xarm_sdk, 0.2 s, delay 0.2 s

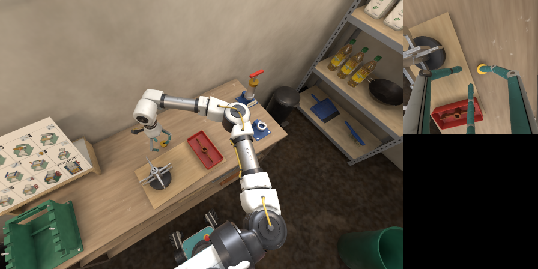R 607 -41 106, -1 0 -100, 73 -68 -1, 52, tips 0 -32 199, 28 16 200, -28 16 200. Camera 133 -36 1000, 41 -22 -88, -48 -88 0
arm.set_servo_cartesian([607.1, -40.5, 106.2, -179.4, 0.2, 46.8])
arm.set_gripper_position(252)
arm.move_thumb(0.0, -32.5, 199.5)
arm.move_index(27.8, 16.4, 199.8)
arm.move_middle(-27.9, 16.2, 199.6)

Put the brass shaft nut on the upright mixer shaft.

arm.set_servo_cartesian([644.6, -62.1, 61.1, -179.8, 0.2, 61.3])
arm.move_thumb(0.0, -31.8, 199.3)
arm.move_index(28.0, 16.6, 199.8)
arm.move_middle(-27.4, 16.2, 199.7)
